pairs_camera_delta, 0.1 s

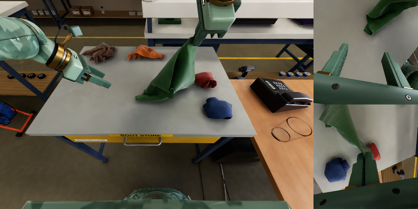R 114 -182 337, -2 18 98, -4 -98 18, 2. L -192 -91 431, 52 25 81, 55 63 -55, 60. Base. Head 0 54. Camera 1254, 0 -58 -81

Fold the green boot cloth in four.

R: position x=-18 y=-15 z=-32 rotation rx=+7.0 ry=+0.3 rz=+0.4 grip=-1 | L: position x=+3 y=+2 z=-8 rotation rx=+4.5 ry=+7.3 rz=-1.0
